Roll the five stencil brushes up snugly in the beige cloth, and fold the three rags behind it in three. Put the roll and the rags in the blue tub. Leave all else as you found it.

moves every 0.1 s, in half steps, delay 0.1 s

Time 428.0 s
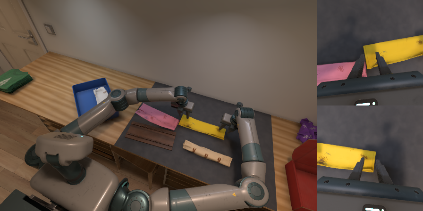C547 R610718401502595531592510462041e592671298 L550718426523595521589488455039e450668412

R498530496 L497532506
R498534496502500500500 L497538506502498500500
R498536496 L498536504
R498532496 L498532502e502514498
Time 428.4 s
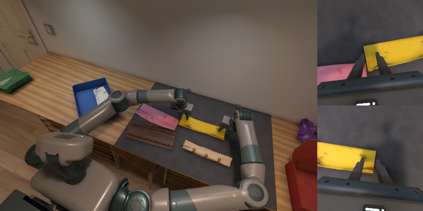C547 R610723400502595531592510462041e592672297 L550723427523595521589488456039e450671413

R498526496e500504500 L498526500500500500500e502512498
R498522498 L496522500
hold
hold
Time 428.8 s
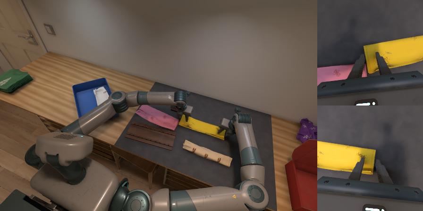C547 R610728400502595532592511462041e593674295 L550727427523595522589489456039e450673413

hold
hold
R494502499500500502493 L500502498500500500495
R492502501500500502487 L502502496500500500489
R490502503 L505502494
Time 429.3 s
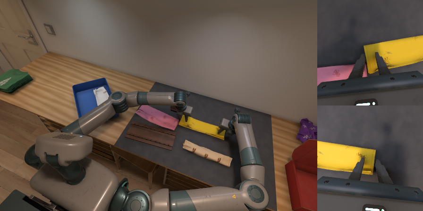C547 R610728400502595532592511462033e593674295 L550728427523595522589489456034e450673413

R489500505500500500494 L507500495500500500493
R487500505 L509500493
R489500505500498500494 L507500495498500498494
R487500505 L507500495
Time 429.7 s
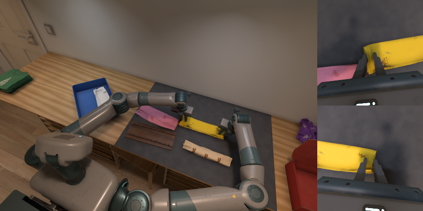C547 R609728400502595531592511461022e593674296 L551728427522595522589489456022e451673412

R487500505500500500493 L505500494500500498494
R487500505 L507500495
R488502503500500500494 L507498495500500500494
R488502503500500500494 L507498495500500500494
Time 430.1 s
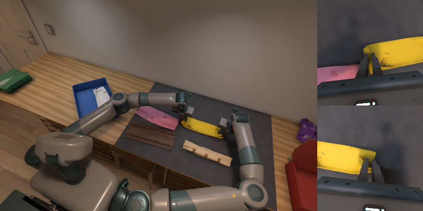C547 R608728401502595531592510462012e593673296 L552728426523595522589489456012e452673411

R485506504 L507500495500500500495
L504500496500500500495
hold
R490508501500498502490
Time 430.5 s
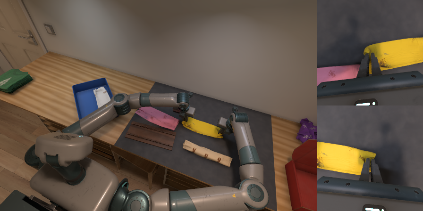C547 R607727401503595532592510461006e593673296 L554728426522595522589489456008e453673409

R492508501
hold
hold
hold
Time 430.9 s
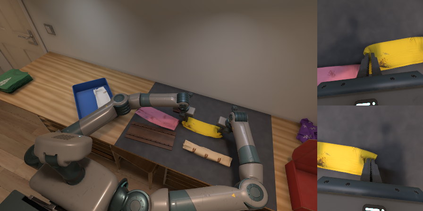C547 R606726402502595533592511462003e593673297 L554728426523595522589489456008e454673409

R498506496 L498488498
R498492496 L498476498
R496476498 L498462498
R496460498 L496450498
